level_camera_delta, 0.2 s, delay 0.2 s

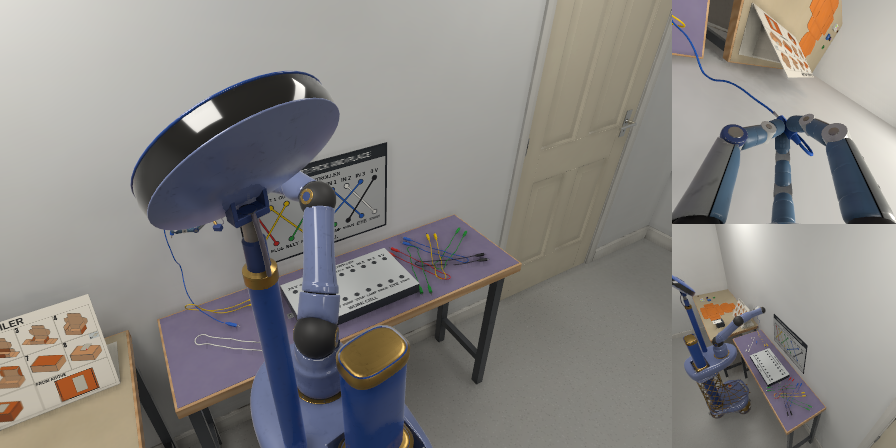R -535 742 1091, -82 48 -31, -45 -88 -16, 6, tips 0 -8 144, 12 5 146, -11 5 146. Base. Camera 1157, -3 57 82, 100 6 0

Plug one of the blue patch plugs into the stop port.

R500474500500500500494t500500499i492499496m508499496 B500500500
